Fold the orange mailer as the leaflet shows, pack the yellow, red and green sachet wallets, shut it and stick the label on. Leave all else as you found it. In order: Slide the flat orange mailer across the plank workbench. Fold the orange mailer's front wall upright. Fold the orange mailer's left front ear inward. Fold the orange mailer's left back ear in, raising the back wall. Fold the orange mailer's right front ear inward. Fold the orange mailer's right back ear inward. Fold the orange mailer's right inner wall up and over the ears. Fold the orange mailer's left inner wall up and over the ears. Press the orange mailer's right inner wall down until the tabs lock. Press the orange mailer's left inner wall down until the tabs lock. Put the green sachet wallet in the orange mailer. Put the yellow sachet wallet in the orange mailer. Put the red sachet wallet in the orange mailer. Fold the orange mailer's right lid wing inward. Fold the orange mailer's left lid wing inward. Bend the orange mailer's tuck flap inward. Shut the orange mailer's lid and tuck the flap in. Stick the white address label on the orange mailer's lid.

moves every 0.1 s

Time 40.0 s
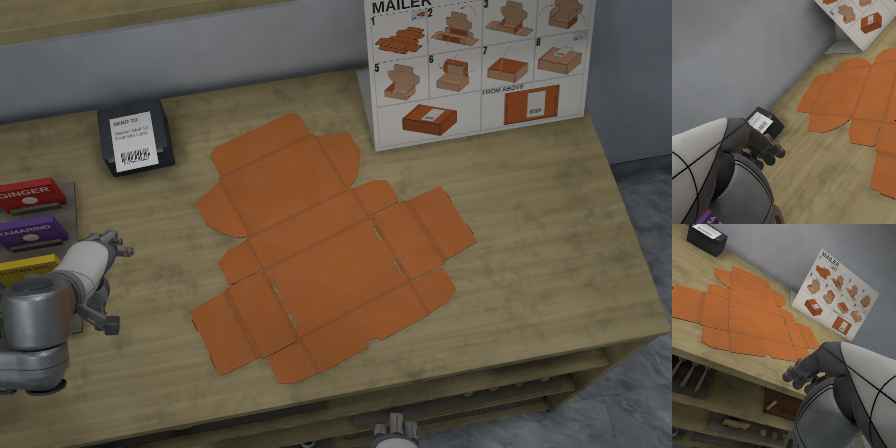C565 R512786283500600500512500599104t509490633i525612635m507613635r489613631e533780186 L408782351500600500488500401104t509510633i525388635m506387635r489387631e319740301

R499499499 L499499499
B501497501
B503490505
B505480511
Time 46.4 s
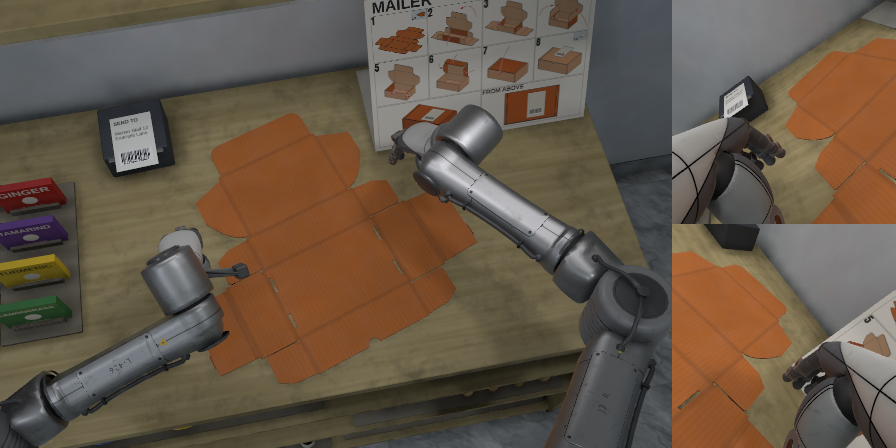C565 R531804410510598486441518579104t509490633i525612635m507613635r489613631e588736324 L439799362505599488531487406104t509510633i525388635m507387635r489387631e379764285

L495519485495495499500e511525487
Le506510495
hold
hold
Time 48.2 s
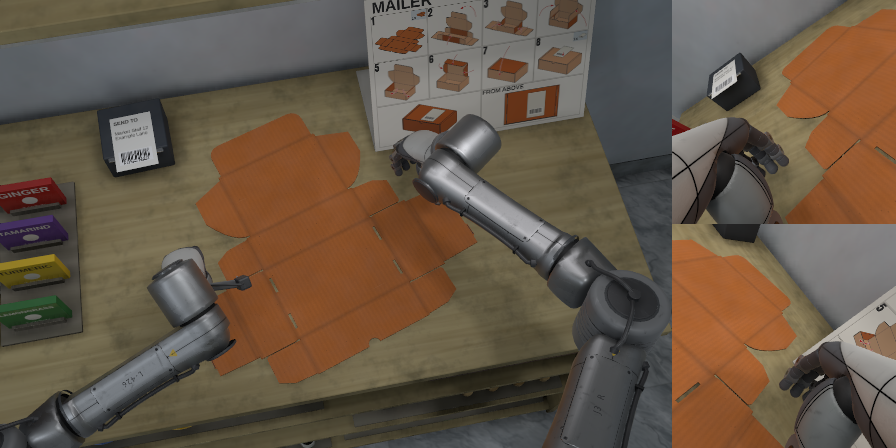C565 R532811411510598486441517579075t511505634i525596635m506597635r489597631e587739324 L438811358506598484535482408075t511495634i525404636m506404635r489403631e382773280

R501512500t502509500i500490500m500489500r500489500 L501513499t502490500i500510500m500510500r500511500
R501512500501501500500t502510500i500490500m500489500r500490500 L501513499t502490500i500510500m500510500r500510500
R501511499t502510500i500495500m500494500r500495500 L500512499t502490500i500509500m500505500r500505500
R500509499t501503500i500495500m500495500r500495500 L500510500t500497500i500504500m500505500r500505500
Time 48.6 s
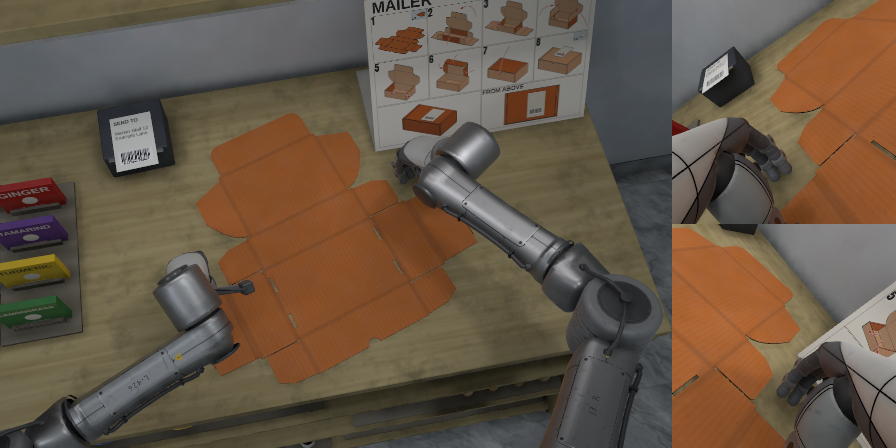C565 R533816411510599486442517579054t513515634i525586635m506586635r489586631e585742323 L439816358506598483535482408053t513484634i525415636m506414635r489413631e384775279

R500506499t500503500i500496500m500496500r500496500 L500507499t500498500i500503500m500505500r500504500
R499504499t500499500i501500500m500499500 L500504499t500499500i500503500m500501500
R499502498t500508499i500496499m500498499 L499503499t501487498i500509498m500503499r500502500
R499502498t500501500i500499500m500499500 L499503499t500499500i500501500m500501500
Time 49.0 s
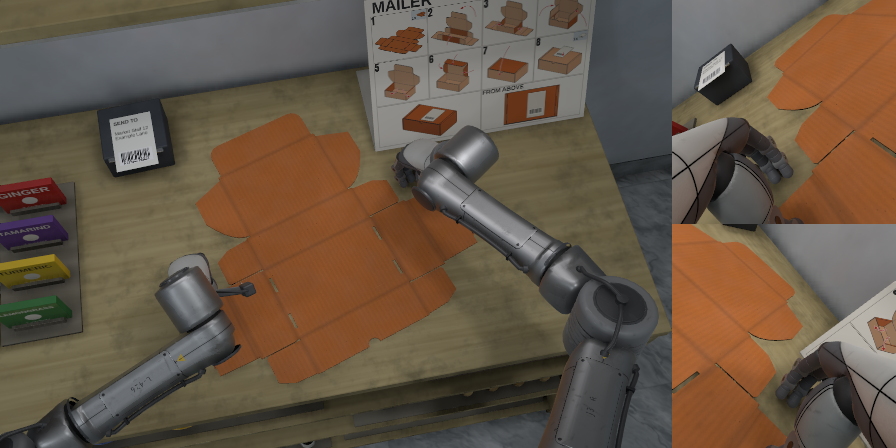C565 R533819411510599487442517579046t514520634i525582635m506582635r489583631e585744323 L439819359506598484535482408040t514476633i525423635m506418635r489417631e384776278

R500502499t500501500m500499500 L499503499t500501500i500498500
R499502499t500510499i499494500m500496500 L499503499
R499502499t500501500i500499500m500500501 L499503499
R499502498i500501500m500501500 L500502498
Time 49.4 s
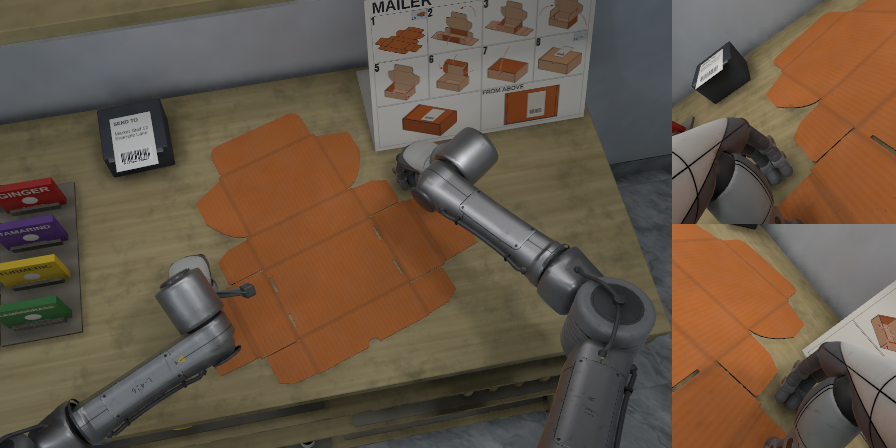C565 R533820411510599487442517579040t514524634i525579635m506581636r489583631e584745323 L439821359506598484535482408045t514480634i525419635m506418635r489418631e384777278

R500502498 L500502498
R500502499 L500503499
R499502499t500499500 L499504499
R499503499 L499505499
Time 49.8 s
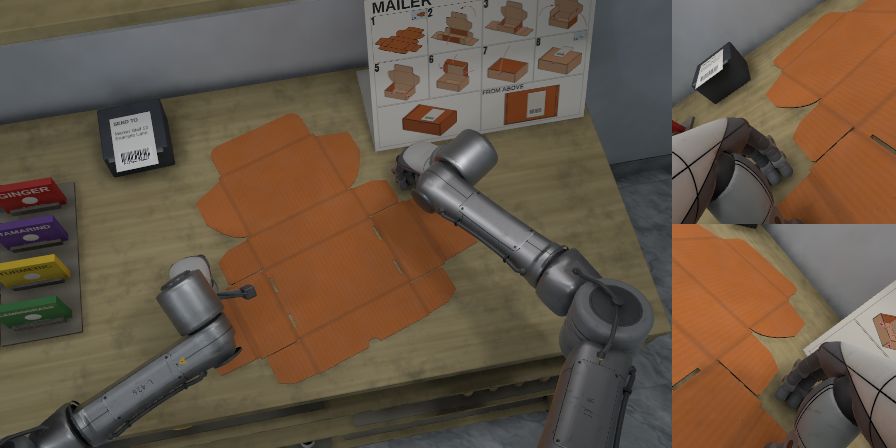C565 R533821411510599487442516579044t514521634i525580635m506582635r489583631e584745323 L439821359506599485535483408045t514480634i525420635m506419635r489418631e384777277

Li500498500
hold
Ri500502501
Li501497501
R500502497499500499500i501503501 L500504497i501496501m500498501
R500502492i501504501 L501503495e499499502
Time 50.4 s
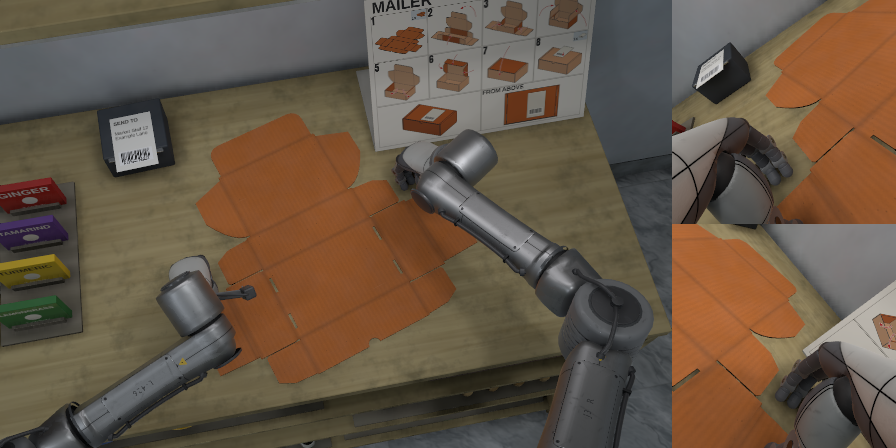C565 R532821411510599487442516580045t514520634i525581635m506582635r489583631e583745323 L439821359506599485535484408045t514480634i525420635m506419635r489418631e385777277

R499501487i501504501 L503502492i500496501m500498501
R498500483e509498496 L504502490
R496500481499501500500 L503502489i500499501
R495501479499502500500 L499502489498502500500i501502501
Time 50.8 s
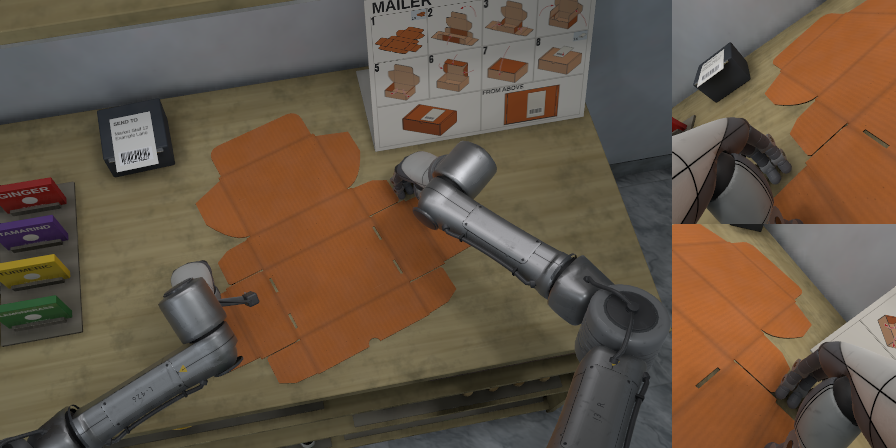C565 R532821406510599487442516580046t514520634i525584636m506582635r489583631e588745321 L440821356506599485535484408048t514480634i525414636m506417636r489418631e384778276

R493501478499503499500 L494502489498503500500i500504500m500501499
R493501478499503499500i500499499 L490503489i500506500
R493501478499503500500 L489502489499502500500i499505500
R494501478499504500500i500498499 L488502490499503500500i499504500
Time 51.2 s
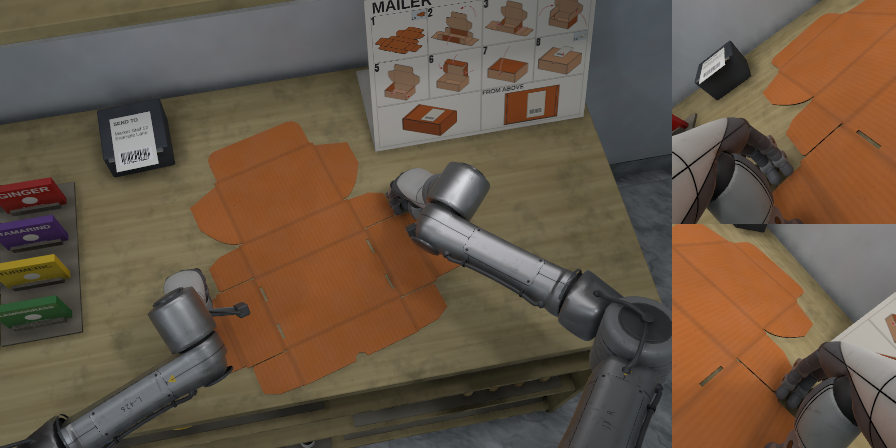C565 R529821397509599486446516583046t514520634i525583635m506582635r489583631e593746317 L437821352505599485531484406046t514480634i526418636m506418635r489418631e380778273

R494500478500504500500i500498500 L488502491499504500500
R494500477500504500500 L488501492498504500500
R494500478499504500500 L488501492498504500500
R495500478499504500500 L488501492499504500500i499499499
